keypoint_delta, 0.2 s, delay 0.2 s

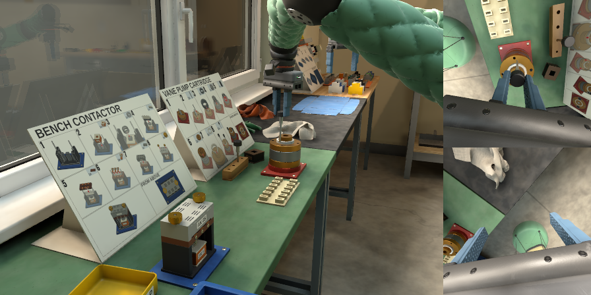R 438 194 1559, 0 100 -1, 87 0 49, 110. L 175 276 1225, 0 100 0, -69 0 72, 24. Camera 474, 0 30 95, 100 1 0

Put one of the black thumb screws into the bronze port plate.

R500500500500500500500499500 L506504493516499482483499517
